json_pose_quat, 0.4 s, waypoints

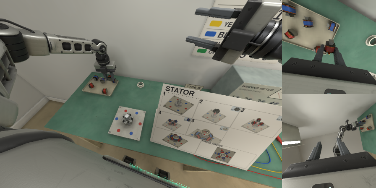R 436 -24 1219, 34 94 0, 0 0 -100, 50. L 500 368 876, 1 0 -100, 25 -97 1, 31. Base. Head 18 51. Camera 112 24 1300, 60 19 -78, 31 -95 0
{"right": {"position": [0.436, -0.024, 1.219], "rotation": [0.695, -0.698, 0.124, -0.122], "gripper": 0.050}, "left": {"position": [0.500, 0.368, 0.876], "rotation": [0.002, 0.992, 0.127, 0.005], "gripper": 0.031}, "base": [0.000, 0.000, 0.000], "head": [0.313, 0.891]}

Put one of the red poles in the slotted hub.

{"right": {"position": [0.436, -0.024, 1.218]}, "left": {"position": [0.411, 0.273, 0.893], "rotation": [0.001, 0.999, -0.052, 0.001], "gripper": 0.000}}
